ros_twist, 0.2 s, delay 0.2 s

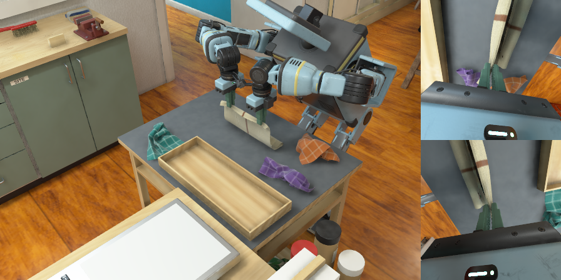R 501 -91 983, -1 0 -100, 100 0 -1, 6. L 501 78 983, 0 0 -100, -100 1 0, 6. Base. Camera 1425 945 1890, -48 -62 -62, -76 65 -6

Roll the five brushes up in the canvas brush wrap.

right_twist: {linear: {x: -0.031, y: 0.001, z: 0.021}, angular: {x: 0.00, y: 0.00, z: 0.00}}
right_gripper: {position: 0.006}
left_twist: {linear: {x: -0.029, y: 0.000, z: 0.022}, angular: {x: 0.00, y: 0.00, z: 0.00}}
left_gripper: {position: 0.006}
cmd_vel: {linear: {x: 0.000, y: 0.000}, angular: {z: 0.00}}
